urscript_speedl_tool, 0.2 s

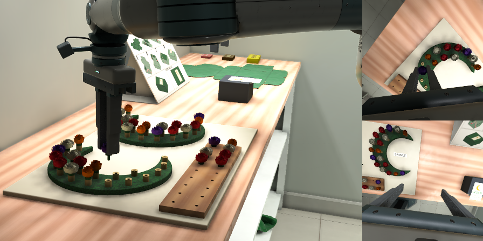R 124 214 1562, 0 100 0, 29 0 96, 128. L -131 345 992, 0 100 0, -59 0 81, 27. Base. Camera 1317, 1 28 96, 100 -4 0

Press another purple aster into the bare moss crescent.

speedl(in_tool([0.000, 0.000, 0.000, 0.00, 0.00, 0.00]), a=5) # right
rq_move(0) # right
speedl(in_tool([0.002, 0.000, 0.111, 0.00, 0.00, 0.00]), a=5) # left
rq_move(255) # left
set_base([0.000, 0.000, 0.00])
